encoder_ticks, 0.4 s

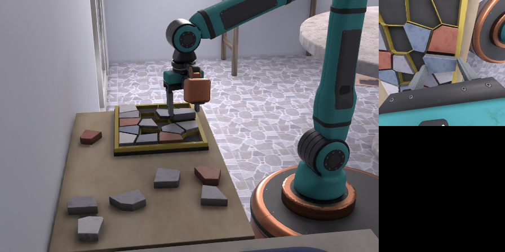R joints -16 -8 118 0 69 -94, 540 140 861, 0 0 -100, -94 -35 0, 73. Camera 548 1505 1423, -2 -91 -41, -100 2 -1
1863,1962,3391,2049,2836,975,73

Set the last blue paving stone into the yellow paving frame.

1862,1965,3394,2048,2831,981,69
